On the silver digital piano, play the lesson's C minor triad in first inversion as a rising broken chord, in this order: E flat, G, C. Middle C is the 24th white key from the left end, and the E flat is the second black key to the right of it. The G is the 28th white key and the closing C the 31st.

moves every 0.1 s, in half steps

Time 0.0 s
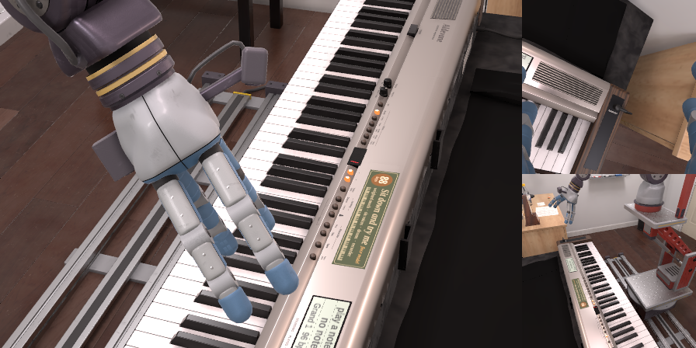C536 R496607377550581469511459409126t518426647i518574647m482574647r482426647e436468414

hold
Rt500508503i500496502m500496502r500504502
Rt500537510i500481507m500481507r500519507
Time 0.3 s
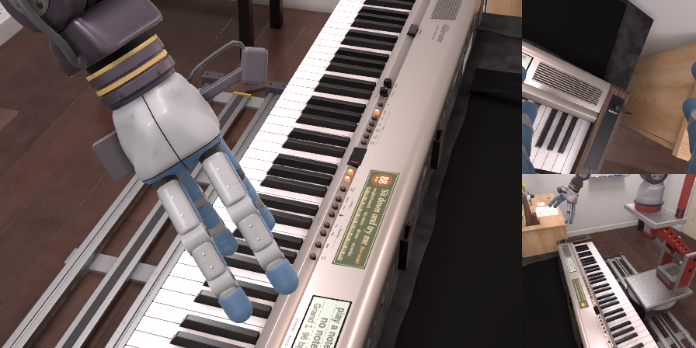C536 R496607377550581469511459409126t518428647i518573647m482573647r482427647e436468414

Rt500569507i500458510m500458510r500542510
Rt500591489i500447507m500447507r500553507
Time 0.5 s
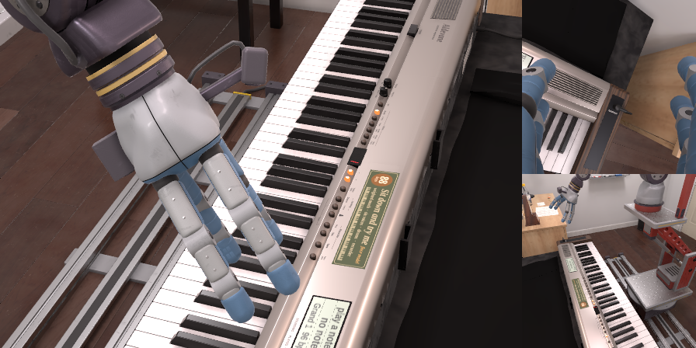C536 R496607377550581469511459410080t518461657i518557653m482557653r482443653e436468414

Rt500577476i500451502m500451502r500549502
Rt500545479i500470499m500470499r500530499
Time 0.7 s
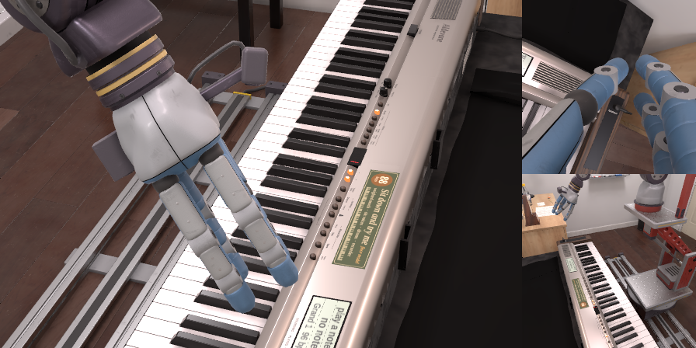C536 R496607377550581469511459409000t518518646i518527657m482524657r482476657e436468414

Ri500489499m500493500r500507500
Rt499514490i500481497m500498499r500502499
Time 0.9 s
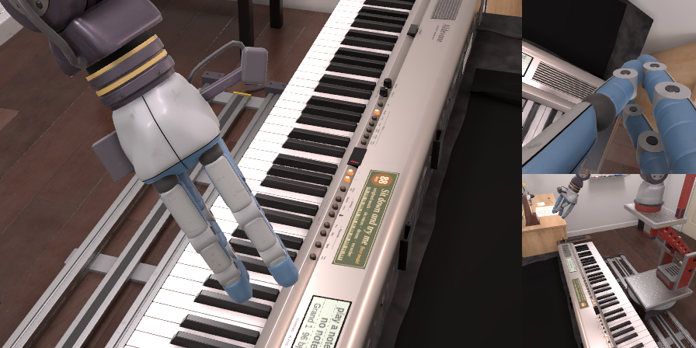C536 R496607377550581469511459410000t518521645i518531658m482512656r482488656e436468414

Rt494505495i500472488m500495492r500505492
Rt488490501i500474473m500492475r500508475
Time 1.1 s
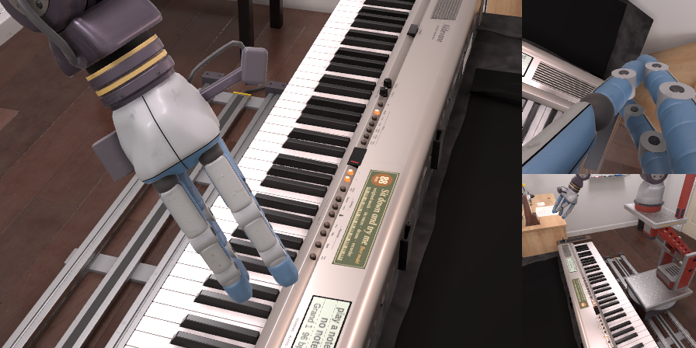C536 R496607377550581469511459410000t518521645i518530657m482513656r482487656e436468414

Rt485483501i500483457m500499458r500501458
Rt487481501i500488458m500504464r500496464
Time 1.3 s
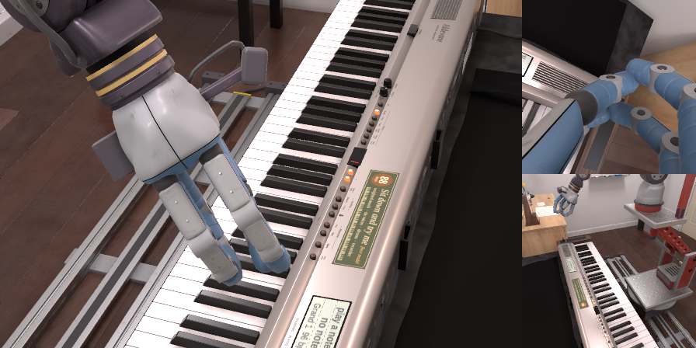C536 R496607377550581469511459410000t506512645i518515639m482506634r482494634e436468414

Rm500505475r500495475
Rt497493500i500504493m500502492r500498492
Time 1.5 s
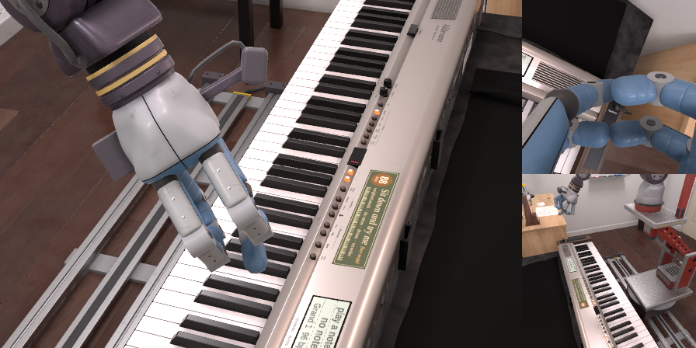C536 R496607377550581469511459410000t502503646i518510615m482508615r482492615e436468414

Ri500502497m500502496r500498496
Ri500500498
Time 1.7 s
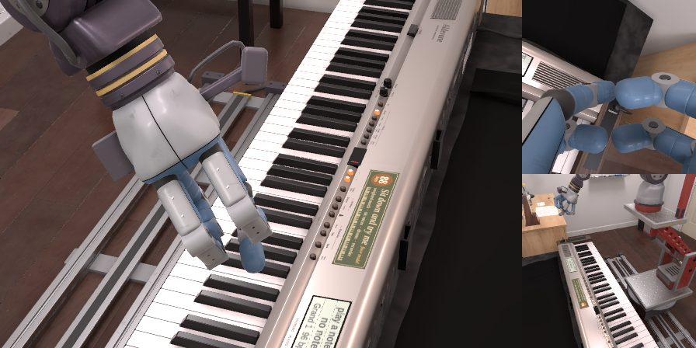C536 R496607377550581469511459410000t500499646i518513612m482510611r482490611e436468414

R502504509500498500500t500501499i500499497m500501498r500499498
R503508521500496500500
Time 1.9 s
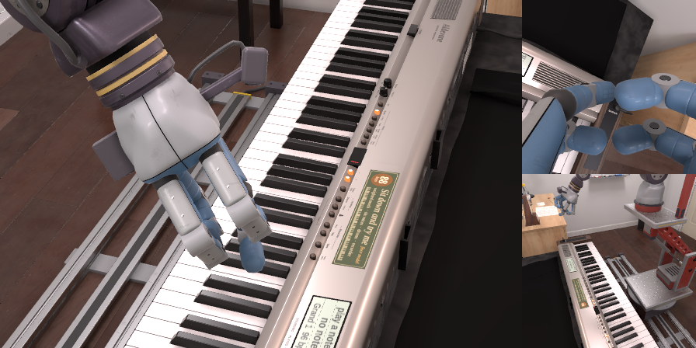C536 R496607377550581469511459410000t500499646i518512610m482511609r482489609e436468414

R505518549500490500500t500501500
R508528578502484499500t500501501i500499499
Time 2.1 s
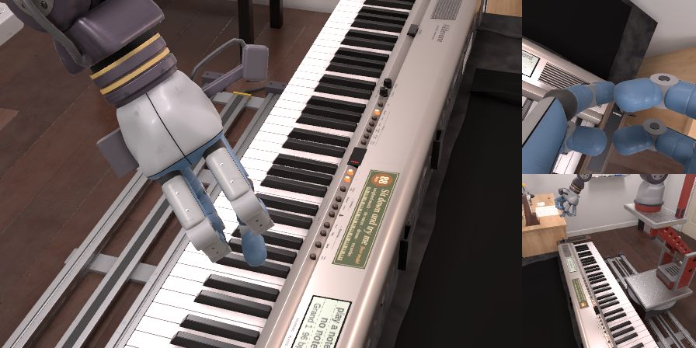C536 R497608382551581471514459410000t500500645i518512609m482511608r482489608e438469415

R511534597502480499500t500501501
R510536603503480500500
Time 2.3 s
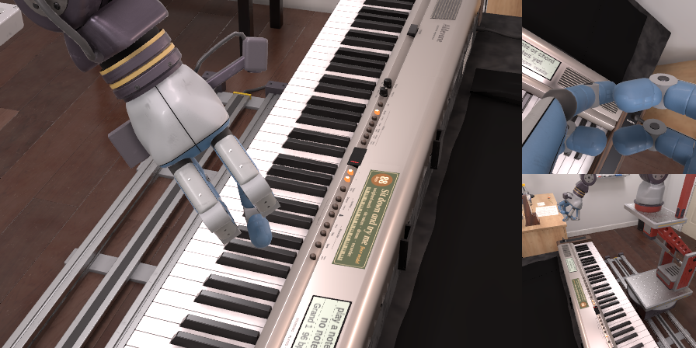C536 R498612392553581475520459411000t500500646i518511608m482511608r482489608e442470418

R510534603504478499500t500500501
R509536601504478499500
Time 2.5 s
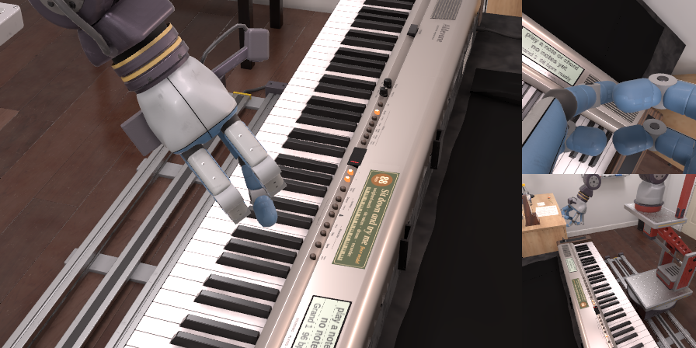C536 R499616403555581480527460412000t500500647i518511608m482511608r482489608e447472422

R509536601504478499500
R509538601504476499500
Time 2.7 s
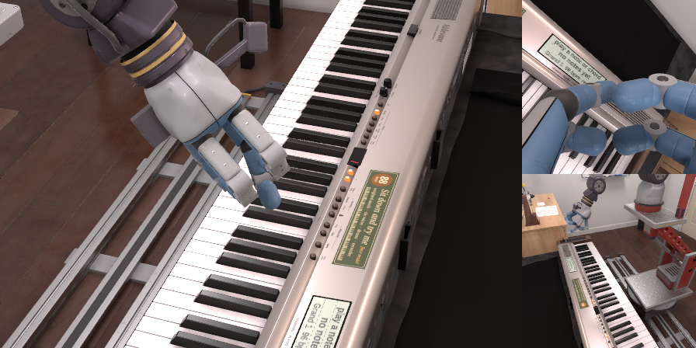C536 R499619411556581484532461414000t500500647i518511608m482511608r482489608e452475426

R506538601504476499500
R506538601504478499500
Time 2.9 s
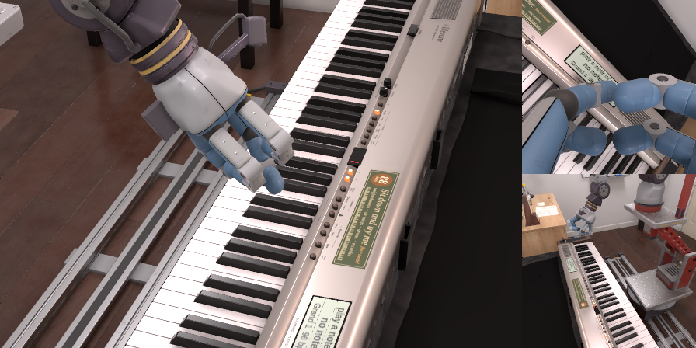C536 R500624425558581491541462417000t500500647i518511608m482511608r482489608e457479431

R506538601504478499500
R505540600504476499500
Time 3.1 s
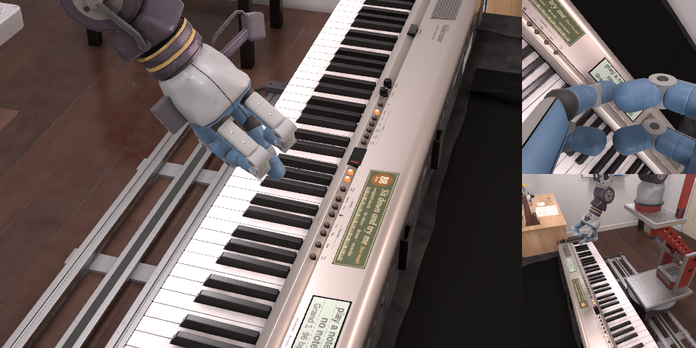C536 R501628436559581497547463420000t500500647i518511608m482511608r482489608e462482438

R502542599504476499500
R502542599504476499500
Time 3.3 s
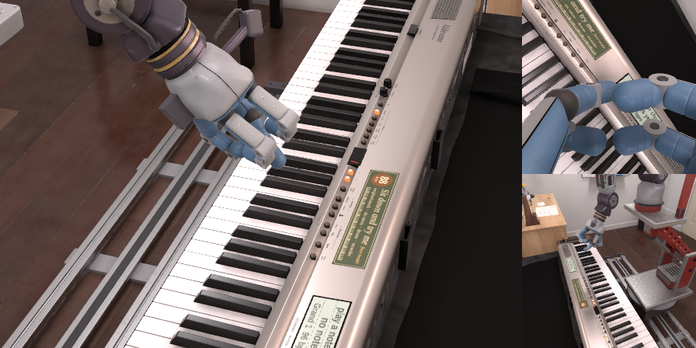C536 R501632446559581503553464424000t500500647i518511608m482511608r482489608e466487444

R502542599504478499500
R502542599504478499500
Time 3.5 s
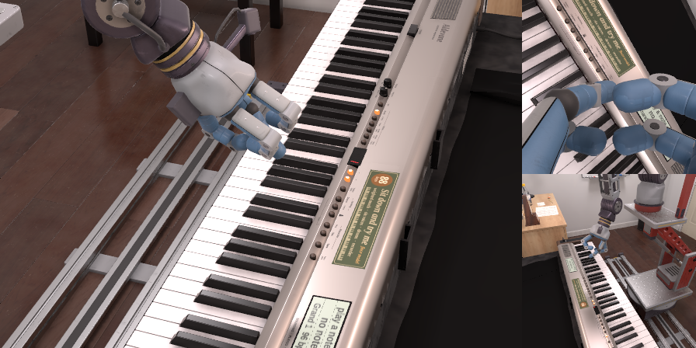C536 R501637457559581508559464428000t500500647i518511608m482511608r482489608e470492452

R501544598504476499500
R503546598504476499500
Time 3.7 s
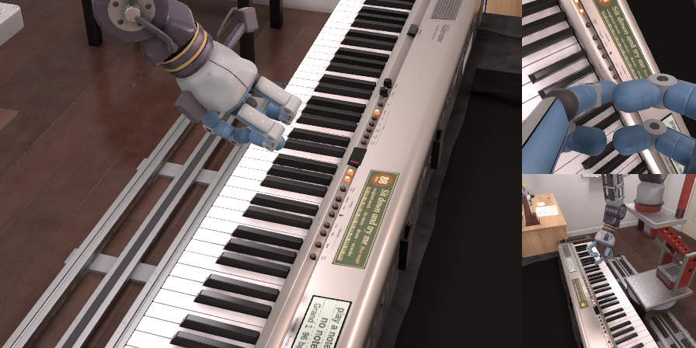C536 R501641468558580514565465433000t500500647i518511608m482511608r482489608e472497460

R502548597503478500500
R502548597503478500500
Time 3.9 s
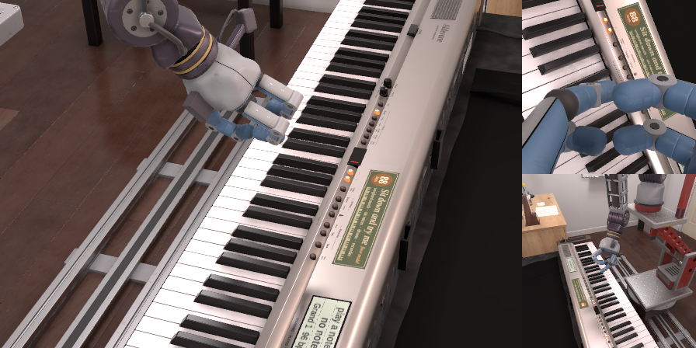C536 R501646478556580520570466438000t500500647i518511608m482511608r482489608e474502468

R502548597503478500500
R501550595504478499500
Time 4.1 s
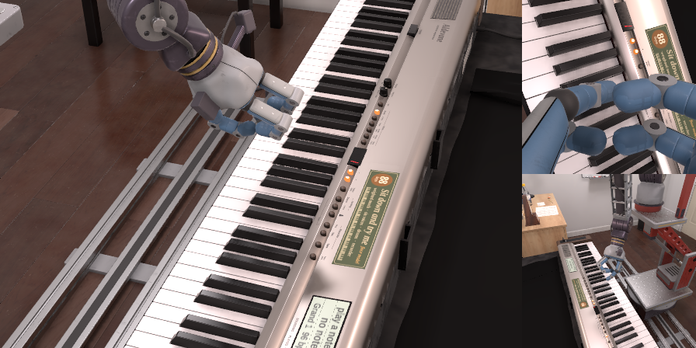C536 R502651489555580525575466443000t500500647i518511608m482511608r482489608e475507476

R500546585504482499500
R500538569502486499500
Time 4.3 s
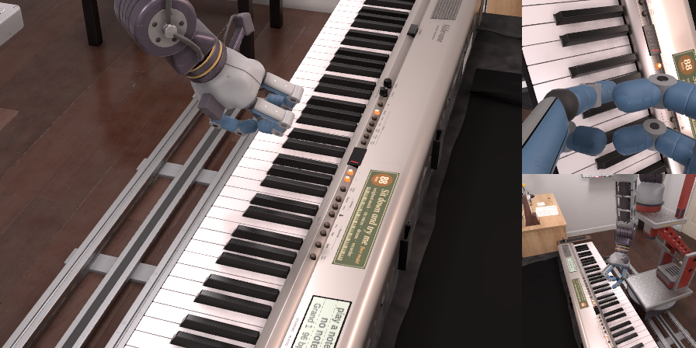C536 R501656498553579529579467448000t500500647i518511608m482511608r482489608e475513482

R499526551502490499500
R499516533502492499500
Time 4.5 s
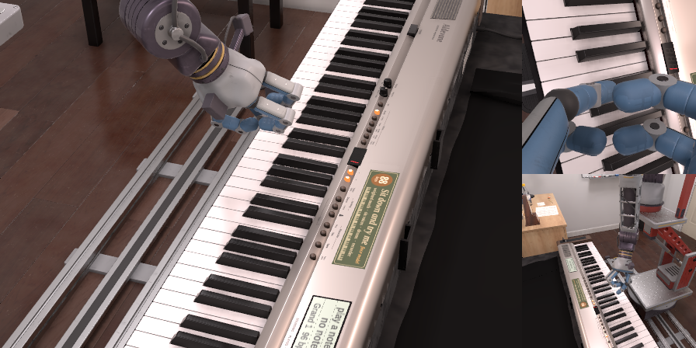C536 R501659504552579532580466451000t500500647i518511608m482511608r482489608e474516487

R499510517
hold
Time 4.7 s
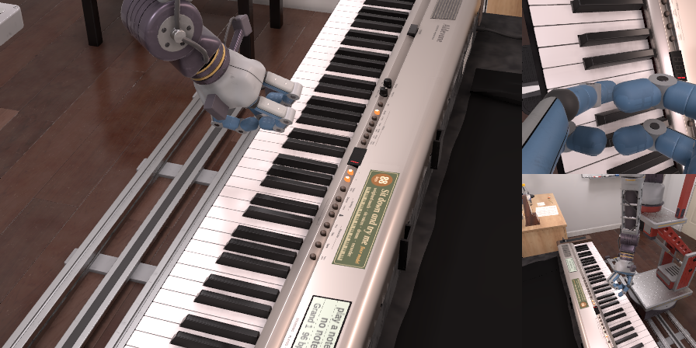C536 R501661506552579533581466452000t500500647i518511608m482511608r482489608e474517488

hold
R503500500
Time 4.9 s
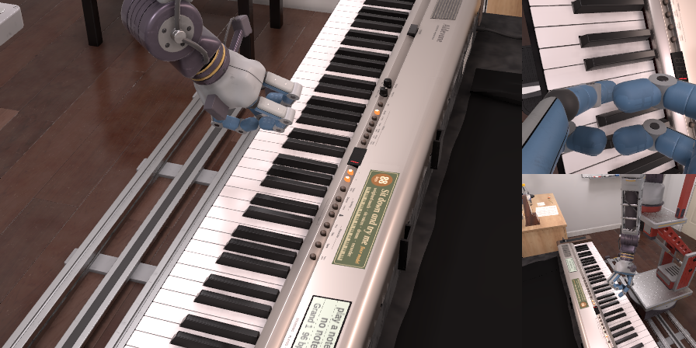C536 R501661506552579533581466452000t500500647i518511608m482511608r482489608e474517488

R508502506
R515508514
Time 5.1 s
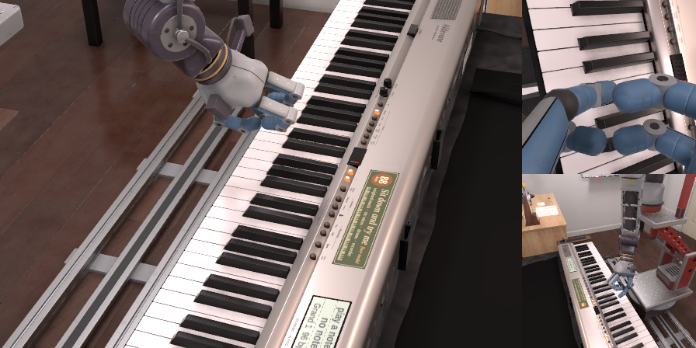C536 R502661507552579533581466452000t500500647i518511608m482511608r482489608e474517489

R521514521501500502500
R525520526
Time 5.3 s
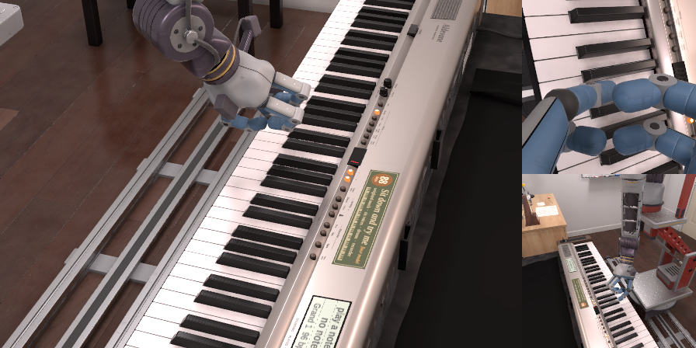C536 R505663510552579533581467452000t500500647i518511608m482511608r482489608e474519489

R524528524
R519534518
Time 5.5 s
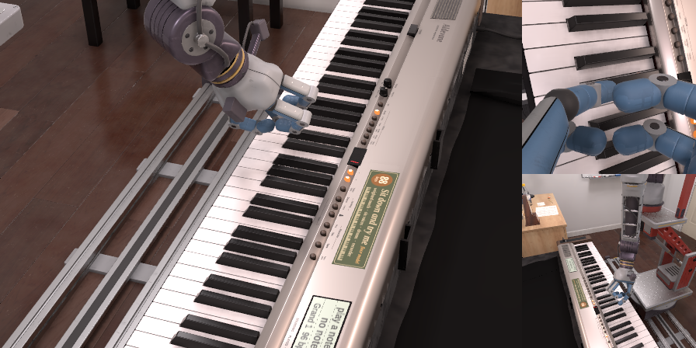C536 R507666512551579533581467452000t500500647i518511608m482511608r482489608e475521491

R511534509
R503532503
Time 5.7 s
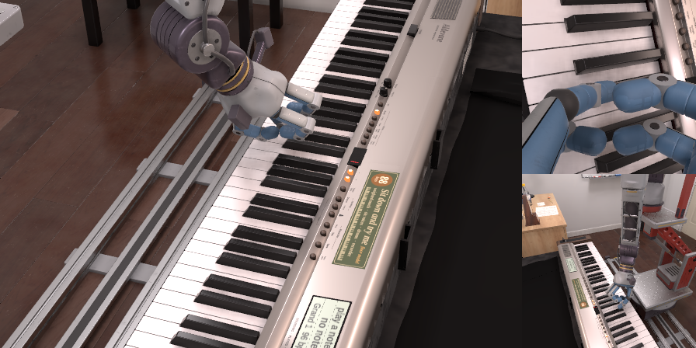C536 R508669513551579533581467452000t500500647i518511608m482511608r482489608e476525492

R500522500
R500512500
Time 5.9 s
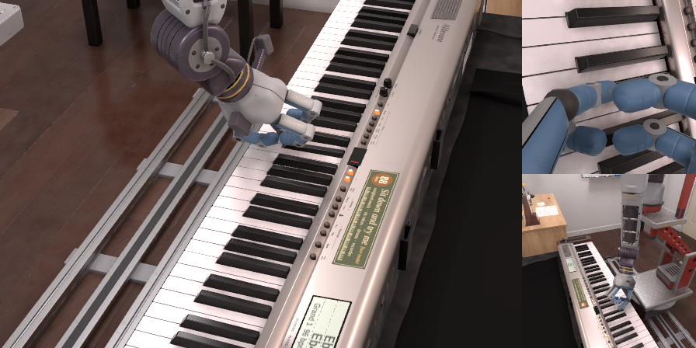C536 R508671513551579533581467452000t500500647i518511608m482511608r482489608e476527492

hold
R500498500
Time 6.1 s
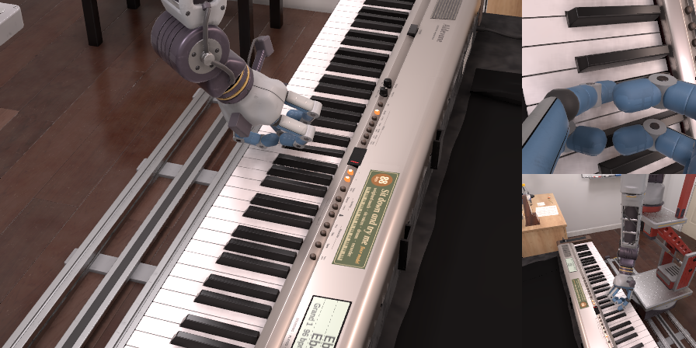C536 R508672513552579533581467452000t500501647i518511608m482511608r482489608e476528492

R500484500t500499499
R497474497
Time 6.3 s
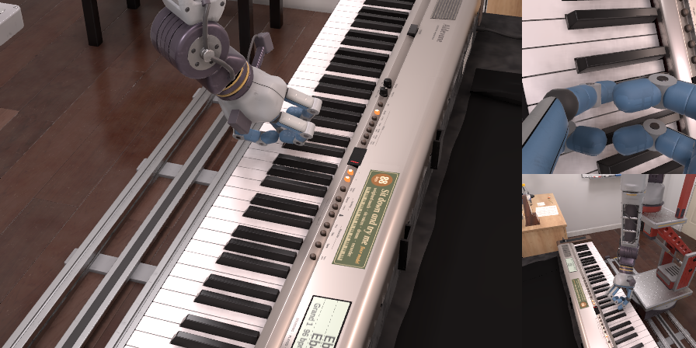C536 R508670513552579533581467452000t500500646i518511608m482511608r482489608e476527492

R482474489
R465480478
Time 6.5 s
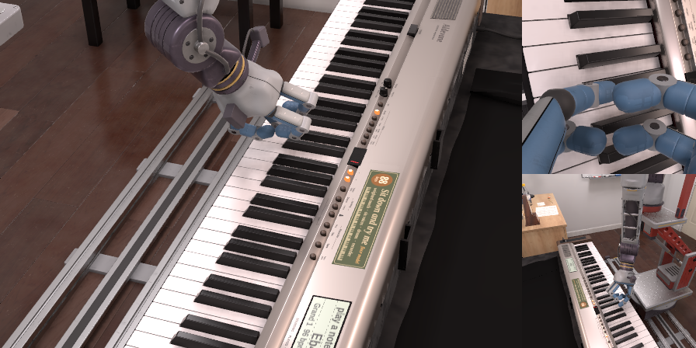C536 R505667511552579533581467452000t500500646i518511608m482511608r482489608e475524492

R450492470t500500501
R443504468
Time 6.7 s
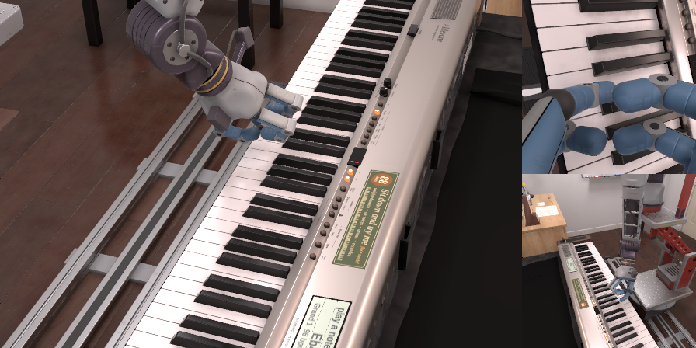C536 R500667508552579533581467452000t500500647i518511608m482511608r482489608e475523491

R444518469
R454526474
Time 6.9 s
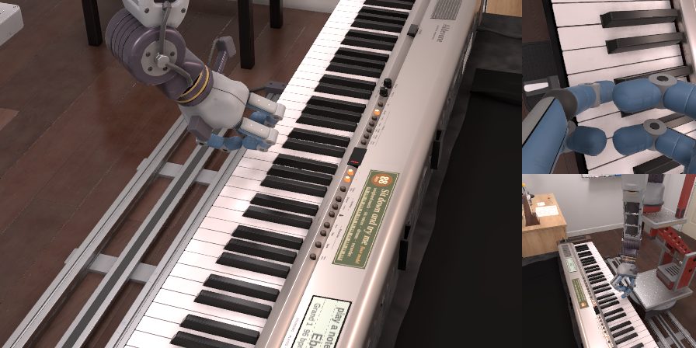C536 R494669505552579533581467452000t500500647i518511608m482511608r482489608e476525491

R473534484
R490534495
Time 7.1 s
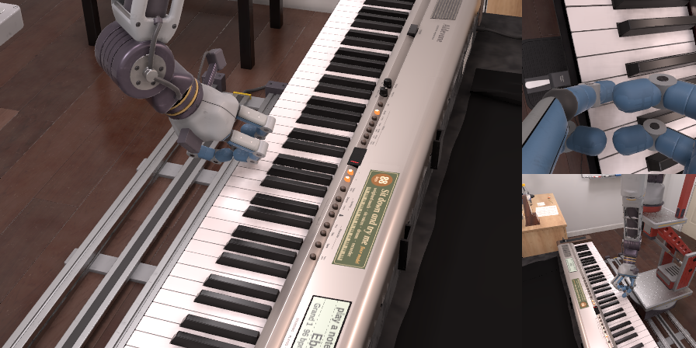C536 R492672503552579533581467452000t500500647i518511608m482511608r482489608e477530491

R500526500
R500514500
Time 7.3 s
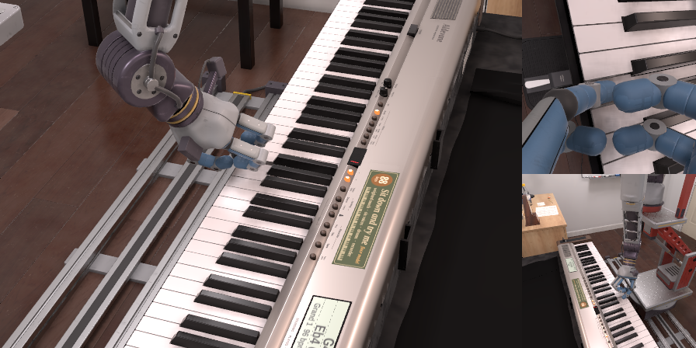C536 R492675503552579533581467452000t500500647i518511608m482511608r482489608e478533492

hold
R500496500
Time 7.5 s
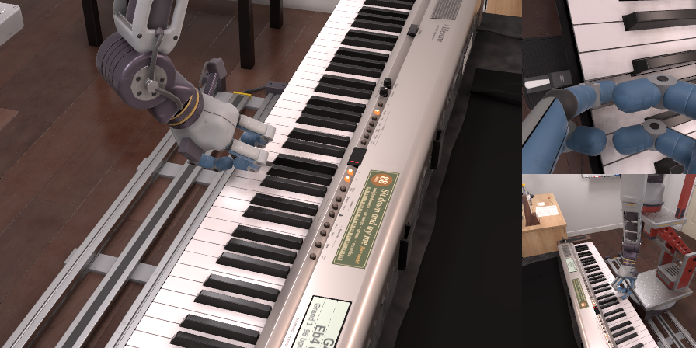C536 R492675503552579533581467452000t500500647i518511608m482511608r482489608e478534492

R500482500
R500470497
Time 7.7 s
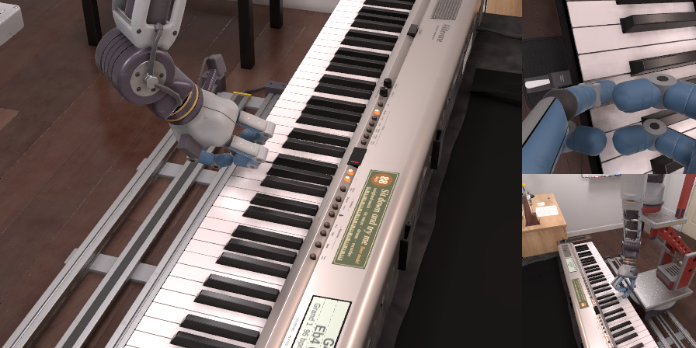C536 R492672503552579534581467452000t500500647i518511608m482511608r482489608e478532492

R494472481t500500499
R486480462
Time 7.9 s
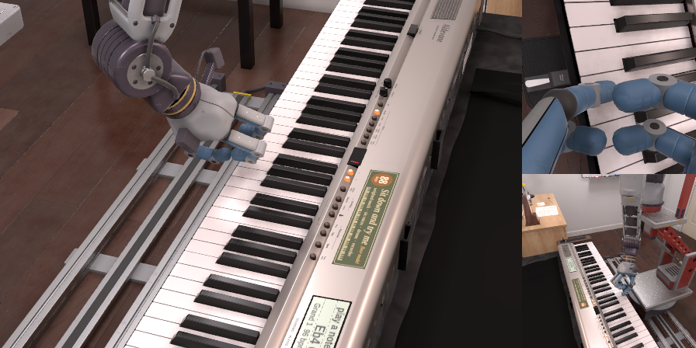C536 R491670502552579533581467452000t500500647i518511608m482511608r482489608e478529490

R481488448
R480496441
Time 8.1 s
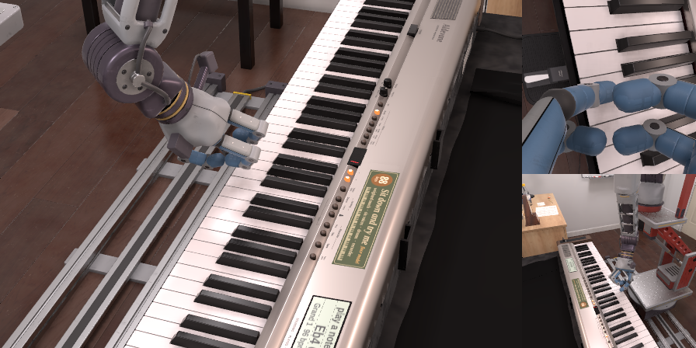C536 R489669495551579533581467452000t500500646i518511608m482511608r482489608e480528485

R480506443t500500501
R482514452
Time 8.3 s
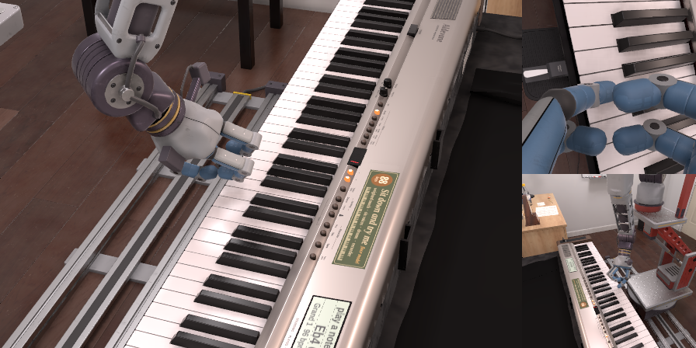C536 R487670489552579533581467452000t500500647i518511608m482511608r482489608e483530479

R491524471
R498532489
